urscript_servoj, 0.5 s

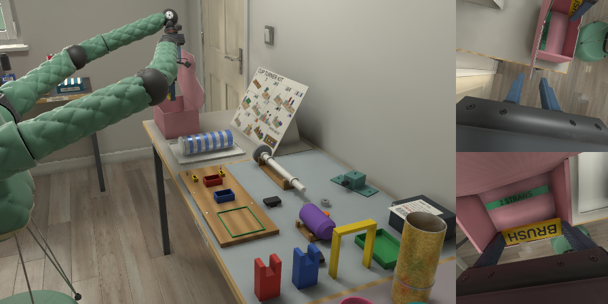R joints 105 -10 -89 65 -76 94 -103, 752 364 176, -1 0 -100, -3 -100 0, 103. L joints 112 58 -94 60 118 -106 -81, 851 632 280, 0 -41 -91, -100 0 0, 30. Torso joints 459. Base. Camera 399 -1324 643, 32 86 -40, 94 -35 -2
servoj([1.8274, -0.1675, -1.5512, 1.1331, -1.3318, 1.6450, -1.7964]) # right
rq_move(16) # right
servoj([1.9550, 1.0180, -1.6438, 1.0434, 2.0512, -1.8435, -1.4169]) # left
rq_move(186) # left
set_torso([0.459])
set_base([0.000, 0.000, 0.0000])

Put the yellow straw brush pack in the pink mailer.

servoj([1.8258, -0.1943, -1.5491, 1.1004, -1.3386, 1.6418, -1.8393]) # right
rq_move(22) # right
set_base([0.000, 0.000, 0.0004])
